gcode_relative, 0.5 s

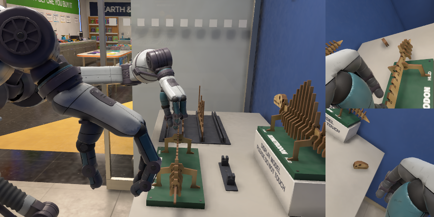R 652 -519 248, 0 -1 -100, 100 0 0, 50, tips 22 23 153, 30 93 155, 6 94 154. L 731 -5 172, 5 -7 -100, -60 79 -8, 4, tips 21 -40 153, 24 -75 155, 9 -54 93. Base. Camera 754 -917 489, -6 96 -28, 100 7 1

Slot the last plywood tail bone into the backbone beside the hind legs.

T1 G91 G1 X0.0 Y0.0 Z0.0 A0.0 B0.0 C0.0 S50.3
T2 G91 G1 X-11.4 Y118.3 Z-5.5 A0.1 B0.1 C19.3 S3.8
